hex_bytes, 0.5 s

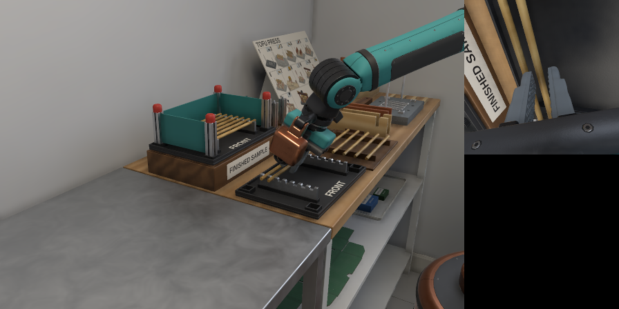R 131 393 943, -35 91 24, 75 42 -51, 17. Base. Camera 439, 0 36 93, 100 1 0

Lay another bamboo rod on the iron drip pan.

91277D6D97948077FFD26800800800
